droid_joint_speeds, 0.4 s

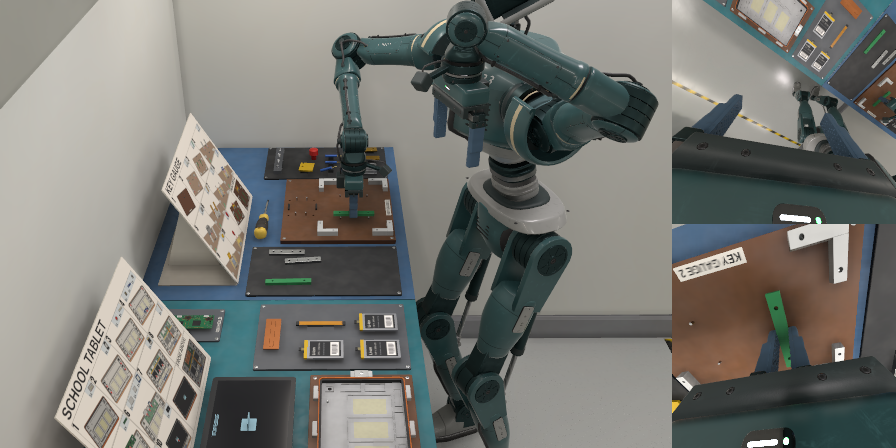R joints 72 58 -114 123 58 -64 -85, 306 -230 34, 0 0 -100, 35 94 0, 15. L joints 159 61 -126 93 -58 115 -151, 359 379 521, 0 0 -100, 0 -100 0, 110. Torso joints 472. Base. Camera 960 1428 1109, -29 -80 -53, -94 34 0

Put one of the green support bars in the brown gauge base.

[-0.06, -0.03, -0.02, -0.05, -0.06, 0.05, 0.00, 1.00, 0.00, 0.00, 0.00, 0.00, 0.00, 0.00, 0.00, 0.00, 0.000, 0.000, 0.000, 0.000]
